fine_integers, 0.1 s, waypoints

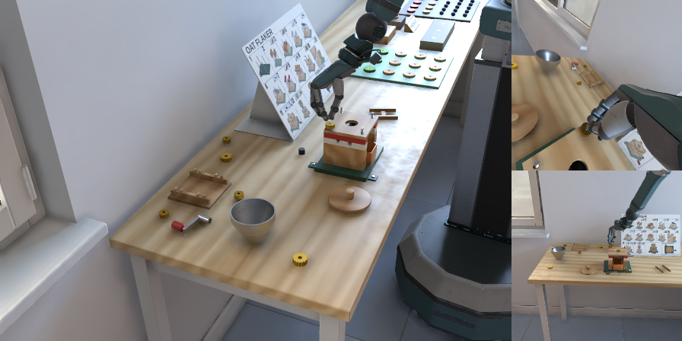R 565 -351 152, 21 14 -97, 56 -83 0, 0, tips 16 40 124, 21 52 126, 4 51 125. Base. Camera 1769 204 849, -70 -46 -54, -52 85 -5
56495,-35090,15206,-29085,-8861,-3744,0,1569,3955,12376,2143,5216,12565,403,5127,12493,0,0,0

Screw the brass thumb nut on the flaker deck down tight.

56510,-35112,15121,-29079,-8860,-3742,1696,1529,2785,12448,2108,6299,12529,405,6465,12499,-9,0,-2
